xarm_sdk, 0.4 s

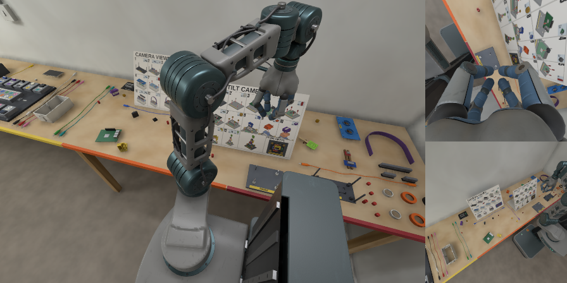R -99 -411 315, 0 0 -100, -91 -42 0, 21, tips 0 -20 157, 20 0 157, 0 20 157, -19 0 157. Base. Head -74 50. Camera -39 89 720, 17 -61 -77, -96 -27 0
arm.set_servo_cartesian([-98.7, -411.3, 314.8, -179.9, 0.1, -65.4])
arm.set_gripper_position(109)
arm.move_thumb(0.0, -20.0, 157.2)
arm.move_index(19.9, 0.0, 157.1)
arm.move_middle(0.0, 19.6, 157.3)
arm.move_ring(-19.4, 0.0, 157.3)
base.move(0.0, 0.0, 0.0)
head.move(-74.4, 50.3)

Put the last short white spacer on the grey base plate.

arm.set_servo_cartesian([-26.9, -487.4, 315.4, -179.9, -0.2, -57.6])
arm.set_gripper_position(111)
arm.move_thumb(0.0, -19.7, 157.2)
arm.move_index(20.0, 0.0, 157.1)
arm.move_middle(0.0, 19.9, 157.4)
arm.move_ring(-19.5, 0.0, 157.4)
